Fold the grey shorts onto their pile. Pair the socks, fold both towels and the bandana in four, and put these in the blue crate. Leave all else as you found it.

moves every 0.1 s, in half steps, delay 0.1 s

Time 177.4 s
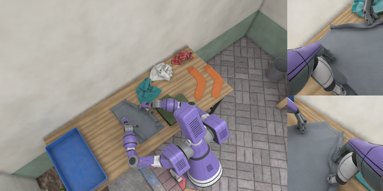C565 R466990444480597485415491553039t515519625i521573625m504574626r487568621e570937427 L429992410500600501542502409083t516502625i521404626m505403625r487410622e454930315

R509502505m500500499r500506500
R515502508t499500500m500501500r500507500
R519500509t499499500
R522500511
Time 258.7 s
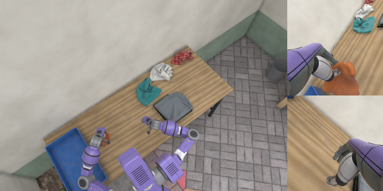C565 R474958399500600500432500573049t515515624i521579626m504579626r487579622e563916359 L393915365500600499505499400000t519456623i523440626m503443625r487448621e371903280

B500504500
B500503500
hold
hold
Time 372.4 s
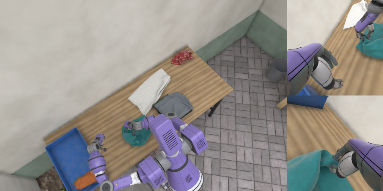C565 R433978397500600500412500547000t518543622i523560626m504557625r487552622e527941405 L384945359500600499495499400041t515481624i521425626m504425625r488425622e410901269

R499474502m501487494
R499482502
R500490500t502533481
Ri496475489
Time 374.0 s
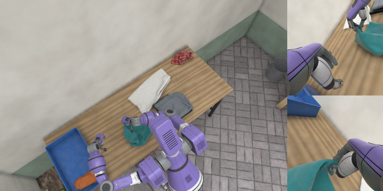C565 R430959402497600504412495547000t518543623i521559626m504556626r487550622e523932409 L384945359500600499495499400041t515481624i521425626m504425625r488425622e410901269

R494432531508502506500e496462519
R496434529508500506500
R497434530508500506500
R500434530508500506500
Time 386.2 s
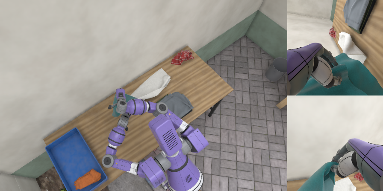C565 R424875433482592535500465594000t515544623i522558627m503555626r487549622e502871397 L434926421457570557420500440029t516473623i521430625m504428625r488431622e409908314

Lt501488498i500507499m500504499
Lt501481494i499511497m500507498r500502500
Lt502479492i499513497m500508498r500502500
Lt502481492i499512496m500508498r500503500
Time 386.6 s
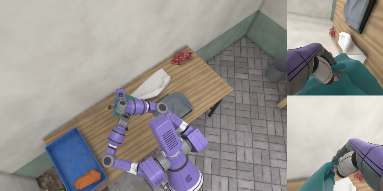C565 R424875433482592535500465594000t515544623i522558627m503555626r487549622e502871397 L434926421457570557420500440006t516458620i521440623m504434624r488435622e409908314

Lt502482492i500513496m500507499r500504500
Li500514496r500504500
Lt503480490i500516495m500505499r500504500
Lt503479489i499518493m501506498r500504500
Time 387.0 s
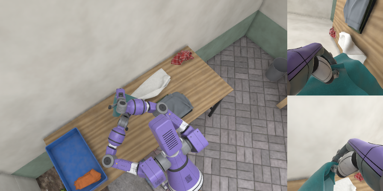C565 R424875433482592535500465594000t515544623i522558627m503555626r487549622e502871397 L434926421457570557420500440000t516456620i521440624m504441623r488439622e409908314

Lt503477488i499519493m501507498
Lt503475486i499520492r500503500
Lt504474486i500521492m500507498
Lt504473485i500522491m500508497r500502500
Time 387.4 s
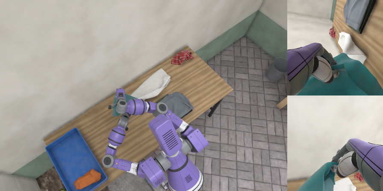C565 R424875433482592535500465594000t515544623i522558627m503555626r487549622e502871397 L434926421457570557420500440000t516455621i520440624m505442623r488443622e409908314

Lr500502500
Lt502472484i495522490m500508496r500502500
Li490520491m500509496r500502500
hold
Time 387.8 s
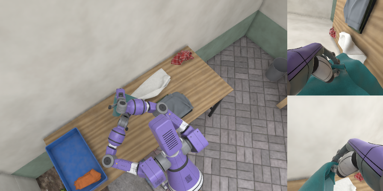C565 R424875433482592535500465594000t515544623i522558627m503555626r487549622e502871397 L434926421457570557420500440000t517454621i527442625m504443623r488445622e409908314

Li494522490r500501500
Lt503472484i492522491r500501500
Li494523490
Lt506473484
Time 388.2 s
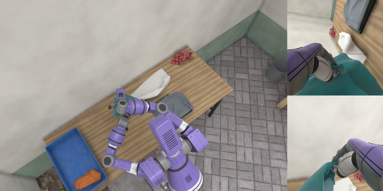C565 R424875433482592535500465594000t515544623i522558627m503555626r487549622e502871397 L434926421457570557420500440000t515453621i521440626m503444623r488446622e409908314

Lt505472483i498526488m502509496r500501500
hold
hold
Li496525489m501510496
Li496525489
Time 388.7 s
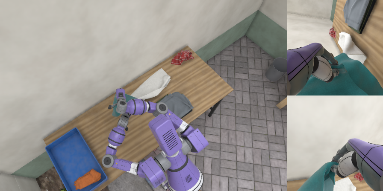C565 R424875433482592535500465594000t516544623i522558627m503555626r487549622e502871397 L434926421457570557420500440000t516454621i523440626m504443624r488447622e409908314

hold
Lt504471483r500501500
Li496525488
Lm501510495
Li496526488
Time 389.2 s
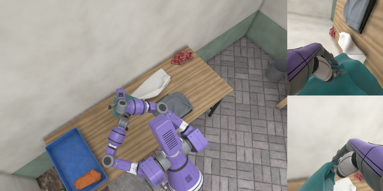C565 R424875433482592535500465594000t516544623i522558627m503555626r487549622e502871397 L434926421457570557420500440000t516454621i523441626m504444624r488448622e409908314

hold
R503500500501496498500 L505498494
R504500501502490497500 L511496488497500498500
R508500503502484497500e530494530 L518492483495500496500
R510500503504480495500e536488535 L521488478496500495500
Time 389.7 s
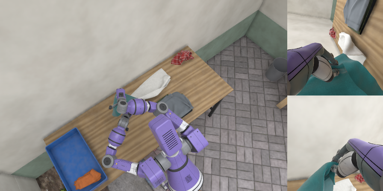C565 R424875433482592535496464593000t516544623i522558627m503555626r487549622e503871399 L435925420458571557420500440000t516454621i523441626m504444624r488448622e409907314

R512500504505476496500e543490540 L525488474495498494500
R512502501504474495500e541500538 L525486474495498494500
R515504504505474494500e540506537 L526486475495500494500
R512502504505474494500 L526484475495500494500
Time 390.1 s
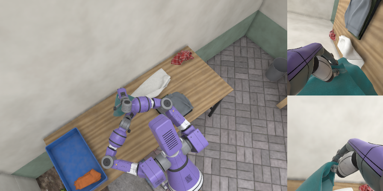C565 R427876434479591535479461590000t516544623i522558627m503555626r487549622e511870407 L440923415460574554420501439000t516454621i523441626m504444624r488448622e408906312

R512502504504472495500 L528482476492500494500
R512500504504474495500 L527480478492498494500
R514500505505474494500 L528480479495498494500
R512502504505474494500 L526478479495500494500
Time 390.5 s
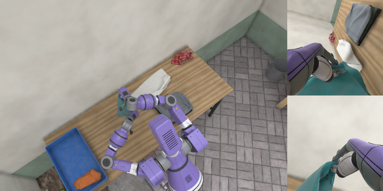C565 R429876434476591534460459582000t516544623i522558627m503555626r487549622e519872414 L446919409463578550421502439000t516454621i523441626m504444624r488448622e408903312

R510502503505474496500 L526478479495500494500
R512502504505474496500 L526476482495500494500
R514502505505472494500 L526474482493500492500
R512502504505472494500 L525474484493500492500
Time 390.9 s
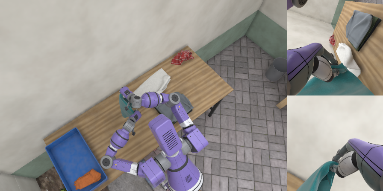C565 R432877435473591533443458570000t517544623i522559627m503555626r487549622e526874419 L452914405467582547421504439000t516454621i523441626m504444624r488448622e408901313

R510500503504474495500 L523474482495498494500
R512502504504474495500 L522472484495498494500
R514502505505474496500 L522470484495500494500
R512502504506474495500 L522470487493500492500
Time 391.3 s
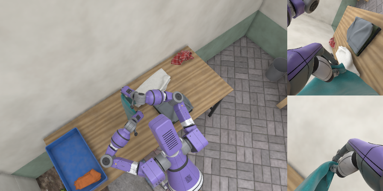C565 R434877436471591530428458556000t517544623i522559627m503555626r487549622e532877423 L457908401471585543422505438000t516454621i523441626m504444624r488448622e408897315

R512500504505472494500 L521470488493498492500e501476508
R512500504504472495500 L518470489495498494500e504474511
R512502504504474495500 L518468489495500494500e504476511
R512504504505474494500 L518468489495500494500
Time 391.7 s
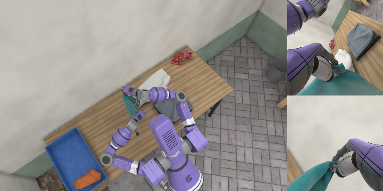C565 R437877437468591528417459538000t518544623i522559627m503554626r487549622e538879425 L462902398475588539423506437000t516454621i523441626m504444624r488448622e409892317

R512502504506474495500 L517466490495500494500
R512502504505474496500 L516466492495500494500
R512502504504474495500 L515466494495500494500
R512500504505474494500 L516466495495498494500
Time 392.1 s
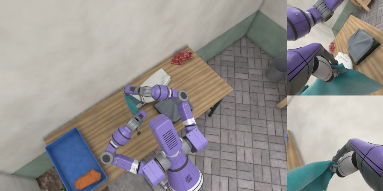C565 R439878437467591526410461520000t518544623i522559627m503554625r487549622e542881426 L466895395479591536423507437000t516454621i524441626m504444624r488448622e410888320

R512500504505472494500 L515466496495498494500
R512502504505472494500 L512464497495500494500
R511502506505474494500 L511464498493500492500
R509502504505474496500 L511464498495500494500
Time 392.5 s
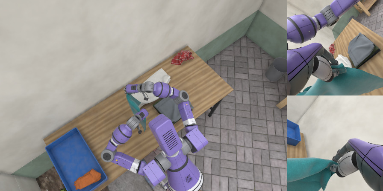C565 R442878438466591522406465499000t519544623i522559627m503554625r487549622e543882427 L469888394483593532424508436000t516454621i524441626m504444624r488448622e411883323

R510502503505476496500 L510468500495498494500
R510502503504480495500 L508474499496498495500
R506500502502486497500 L506480499498500496500
R503502500502490497500 L503486500
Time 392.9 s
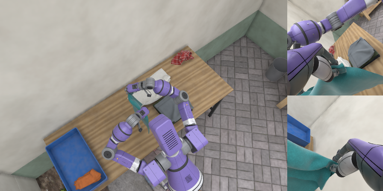C565 R444878439466592519407469482000t519544623i522559627m503553625r487549622e543883427 L472881394488595528425509435000t516454621i524441626m504444624r488448622e413879326

L502492501498500499500
hold
R502498501
hold
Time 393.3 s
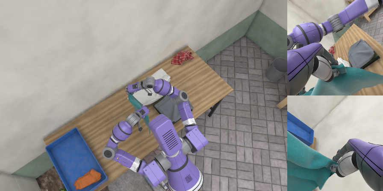C565 R445879439466592519407470477000t519544623i522559627m503553625r487549622e542883427 L472879394489596527425510435000t516454621i524441626m504444624r488448622e414878327

hold
hold
hold
hold
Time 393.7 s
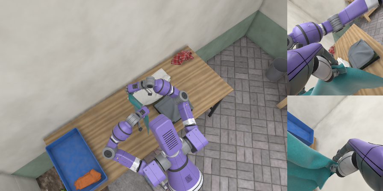C565 R445879439466592519407470477000t519544623i522559627m503553625r487549622e542883427 L472879394489596527425510435000t516454621i524441626m504444624r488448622e414878327

hold
hold
R503500502 L503500502 B500502500
R506500505 L506500505 B500504500
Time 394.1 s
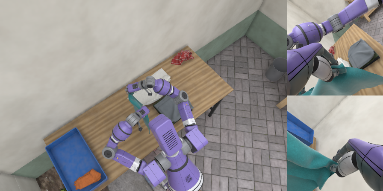C565 R445879439466592519407470477000t519544623i522559627m503553625r487549622e542883427 L472879394489596527425510435000t516454621i524441626m504444624r488448622e414878327

R506500505 L508500506 B500505500
R510500507 L510500507 B500507500
R514500511 L513500510 B500508500
R516500512 L516498512 B500510500
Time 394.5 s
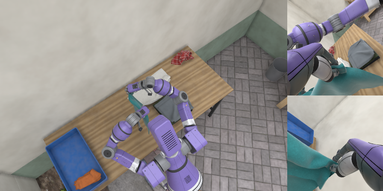C565 R445879439466592519407470477000t519544623i522559627m503553625r487549622e542883426 L472879394489596527425510435000t516454621i524441626m504444624r488448622e413877327

R518500513 L518498513 B500511500
R519500514 L518500516 B500513500
R521500516 L520500517 B500514500
R522500517 L522500517e512490517 B499514500
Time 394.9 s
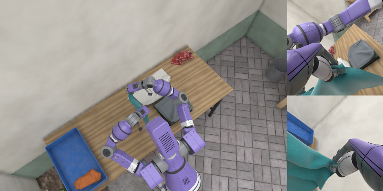C565 R445879439466592519407470477000t519544623i522559627m503553625r487549622e541884424 L472879394489596527425510435000t516454621i524441626m504444624r488448622e412876328

R524500518 L525500516e514486515 B499515500
R527500520e520502503 L528500519 B500516500
R526500519e520500503 L524500518 B500516500
R524498521e519500502 L523498520 B500516500
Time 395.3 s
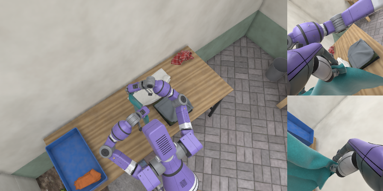C565 R445879439466592519407470478000t519544623i522559627m503553625r487549622e539885420 L473879394489596527425509435000t516454621i524441626m504444624r488448622e409874328

R526504522e518500503 L526502522 B500516499
R526498519e516500502 L527498520 B500516499
R526500519e514506501 L526500519 B500516500
R524496518e517500500 L524496518 B500515500
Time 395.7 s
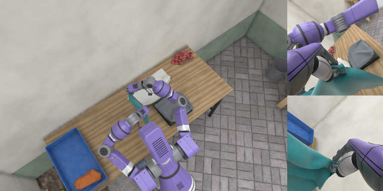C565 R445879439466592519407470478000t519544623i522559627m503553625r487549622e538885417 L473879394489596527425509435000t516454621i524441626m504444624r488448622e408872329

R522502517 L522502517 B500515500
R524502518 L522502517 B499514500
R521496516 L519498514 B499513500
R518500513 L519498512 B500511500
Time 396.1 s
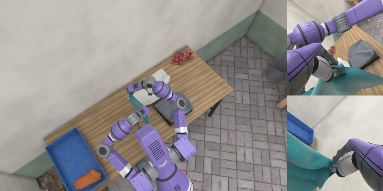C565 R445879439466592519407470478000t519544623i522559627m503553625r487549622e536885413 L472879394489596527425509435000t516454621i524441626m504444624r488448622e407871329

R518500513 L518500513 B500510500
R513500512 L513502512 B500509500
R513500510 L513500510 B500508500
R509500504 L509498504 B500506500
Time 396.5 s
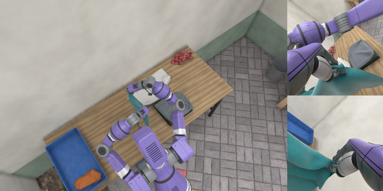C565 R445879439466592519407470478000t519544623i522559627m503553625r487549622e534886410 L472879394489596527425510435000t516454621i524441626m504444624r488448622e406870328

R505500504 L505500504 B500504500
R505500504 L505500504
R502500501
hold
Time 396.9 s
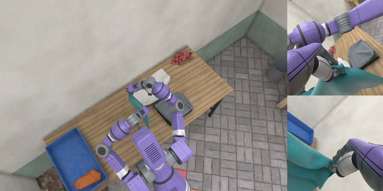C565 R445879439466592519407470478000t519544623i522559627m503553625r487549622e533886409 L472879394489596527425510435000t516454621i524441626m504444624r488448622e406870328

hold
hold
hold
hold
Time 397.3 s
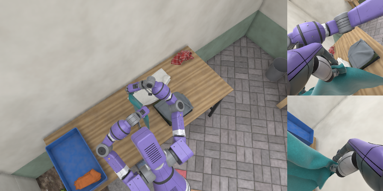C565 R445879439466592519407470478000t519544623i522559627m503553625r487549622e533886409 L472879394489596527425510435000t516454621i524441626m504444624r488448622e406870328

hold
R506504505501498498500 L511506506498500499500
R514510508505494496500 L523512512498502496500
R520518513508490493500 L537522520496502495500
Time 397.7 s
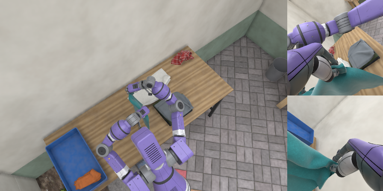C565 R445879439466592519407471477000t519544623i522559627m503553625r487549622e533886409 L473879394489596527425510435000t516454621i524441626m504444624r488448622e406870329

R524524515510488493500 L543528522496502495500
R524532515510486493500 L546534522496504495500
R522536514512486491500 L543540522496504492500
R519538512511486488500 L536544522496504492500
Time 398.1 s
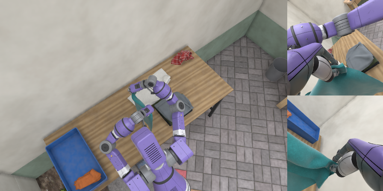C565 R450884442469592523408477467000t520544623i522559627m503553625r487549622e535888409 L482885399493597524424511436000t517454621i524441626m504444624r488448622e411873334

R514540508510486490500 L528544516496504492500t504471483
R509544504512486491500 L522548511496504492500
R506544502510488493500m502489494 L514552511496504495500
R502550501 L511558508e496528502
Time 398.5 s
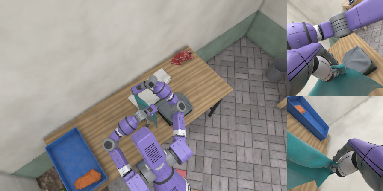C565 R454893444473592528411487456000t520544623i522559627m503553625r487549622e537891410 L489895402500598521423513438000t517454621i524440626m504444624r488448622e414880338

R500554500501498498500 L506562505e493530500
R496564499t500532481 L500554500e490532497
R491544496 L489546494e483532492
R479536484 L474536481e468526479
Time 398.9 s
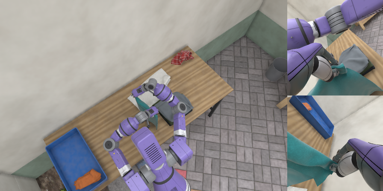C565 R454904444474592529412490453000t521545622i522559627m505553625r487549622e539896410 L491908403501598520422513439000t517454621i524440626m504444624r488448622e413887339

R468532473 L460530467e457524468
R458532469 L452528461e452524461
R458536469e487514500 L450532463498500499500e452528457
R462536471501498498500 L455532467500502497500e455530454
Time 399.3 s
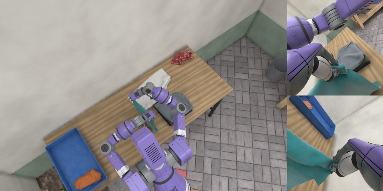C565 R448912440474592529412490453000t521545622i522560627m505553625r487549622e538901409 L483915397501598520422513439000t517454621i524440626m504444624r488448622e405892333

R464534471502496497500 L460534470501502496500
R464540471504496495500 L462540471501502496500
R465540474504496495500 L462540471501502496500
R465542474504496495500 L463540472502502494500
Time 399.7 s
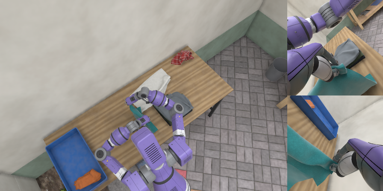C565 R439920434476592530413493451000t521545622i522560627m505553625r487549622e534903409 L474923391504598521422516440000t517454621i524440626m504444624r488448622e396900323

R465540474502496497500 L465540474502502494500
R466542472502496497500 L465542474501502496500
R463544472502496497500 L463544472501502496500
R463542472504496495500t500532481 L463544472501502496500
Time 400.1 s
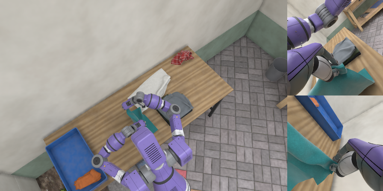C565 R432929428478592531414497449000t521545622i522560627m505553625r487549622e529907408 L466932385508597523422520441000t517454621i524440626m504444624r488448622e390908312

R465542474504496495500 L465542474501502496500
R464544471502496497500 L465544474502502494500
R464544471502496497500 L465544474502502494500
R463544472504496495500 L463544472501502496500e486514445
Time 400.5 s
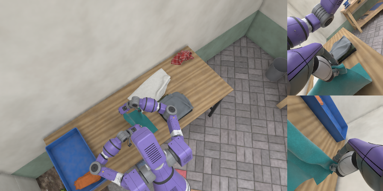C565 R424939422480592533416501446000t521545622i522560627m505553625r487549622e522910407 L458941379512596524422524442000t517453621i524440626m504444624r488448622e386914300

R465542474505496496500e469508492 L465542474501500496500
R466544472 L463542472501500496500
R465540474501498498500 L465540474
R465544474 L465542474
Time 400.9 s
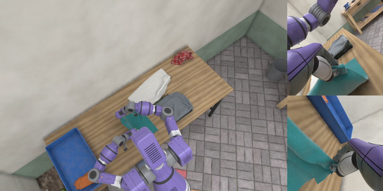C565 R416948416481592535417504444000t521545622i522560627m505553625r487549622e515913405 L450950373515596525422527443000t517453621i524440626m504444624r488448622e383917287

R463540472 L463542472
R466540472 L463540472
R466542472 L465540474
R465542474 L465540474
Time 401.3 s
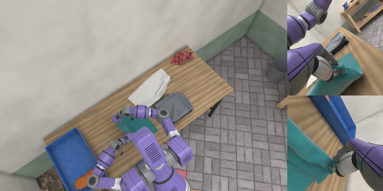C565 R408957410482592534417505444000t521545622i522560627m505553625r487549622e508917401 L442960367516596525422527443000t517453621i524440626m504444624r488448622e383920277

R465542474 L463540472
R465542474 L463540472
R465540474 L465540474
R466542472 L463540472
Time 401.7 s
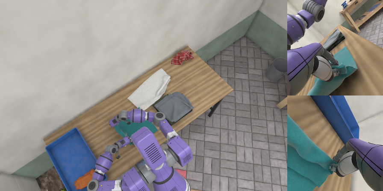C565 R400966405482592534417505444000t521545622i522560627m505553625r487549622e500921396 L434968362516596525422527443000t517453621i524440626m504444624r488448622e384921269

R466540472 L466540472
R470536477 L468536476
R474530481 L473528480
R481522486 L481522486
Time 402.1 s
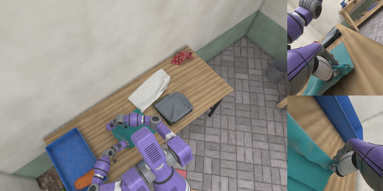C565 R393975399482592535417505444000t521545622i522560627m505553625r487549622e493924390 L427977356516596525422527443000t517453621i524440626m504443624r488448622e385922262

R486516489 L486518489
R494508495
hold
hold
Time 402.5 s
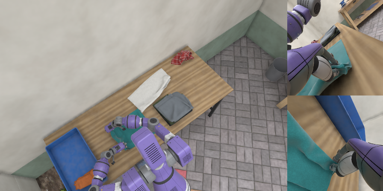C565 R390979397482592535417505444000t521545622i522560627m505553625r487549622e489926387 L424981354516596525422527443000t517453621i524440626m504443624r488448622e385922260

hold
R500500500 L500500500501500498500
hold
hold
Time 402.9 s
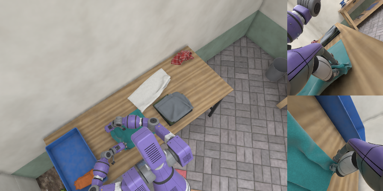C565 R390979397482592535417505444000t521545622i522560627m505553625r487549622e490926387 L424981354516596525422528443000t517453621i524440626m504443624r488448622e385922260

hold
R497504498 L497504498
R494510495 L494508495
R490514493 L490512493
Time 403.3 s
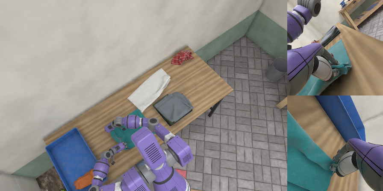C565 R390979396482592535417505444000t521545622i522560627m505553625r487549622e489926387 L423981353516595525422528443000t517453621i524440626m504443624r488448622e386923260

R486518492 L488514489500502500500
R484522491 L487518488
R486522489e481494486 L486518489
R486518489e481490488 L487516490
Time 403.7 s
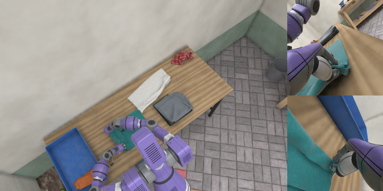C565 R387984395482592534417505444000t521545622i522560627m505553625r487549622e486927383 L421985351516595525422528444000t517453621i524440626m504443624r488448622e386923258

R488516493e481492488 L489514492
R491512496e486496489 L492512494
R492508497e490496493 L495508496
L497504498
